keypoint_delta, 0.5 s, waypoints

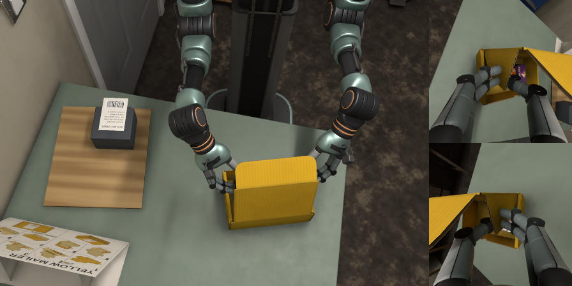R 59 1109 421, 48 79 -39, -88 43 -21, 0, tips 0 -10 146, 12 7 146, -12 7 146. L 273 1110 448, -38 78 -49, -90 -44 -1, 0, tips 0 10 145, 12 -6 146, -12 -8 146. Base. Camera 1278, 1 90 44, 100 -1 0

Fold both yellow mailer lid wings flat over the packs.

R491557548508475469509472463t500517491i500490497m500489495 L498556548496473469505473462t500484491i500510496m500511495 B500500500
